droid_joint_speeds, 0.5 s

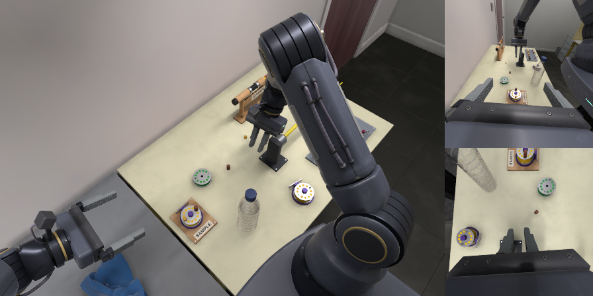R joints -2 52 -51 96 47 61 19, 423 -340 124, -4 41 -91, 100 8 0, 22. L joints 7 41 -8 99 54 74 42, 457 87 277, -8 -93 -35, -100 8 2, 110. Torso joints 541. Base. Camera 122 108 882, 41 -40 -82, -73 -69 -2

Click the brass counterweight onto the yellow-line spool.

[0.60, 0.39, 0.22, -0.86, 0.37, 0.45, 0.44, 0.80, 0.00, 0.00, 0.00, 0.00, 0.00, 0.00, 0.00, 0.00, -0.001, 0.000, 0.000, 0.000]
